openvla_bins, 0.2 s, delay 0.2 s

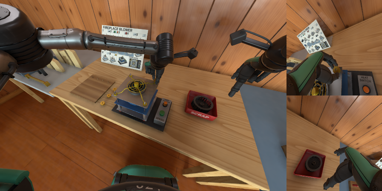R 350 -41 367, 1 66 75, 63 -59 51, 96, tips 15 -12 123, 23 106 124, 6 106 126, -10 40 66, -22 39 60. L 65 -80 484, 1 66 75, 11 75 -65, 18, tips 15 -30 124, 24 -64 125, 6 -63 124, -10 -43 56, -22 -42 51. Base. Head 4 41. Camera 481, -1 -66 -75

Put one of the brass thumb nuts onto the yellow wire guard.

128 128 128 128 128 128 255 128 128 128 128 128 128 128 128 128 128 128 128 128 128 128 128 128 128 129 178 187 9 128 128 128 128 128 128 128 128 128 128 128 128 128 128 128 128 128 128 128 128
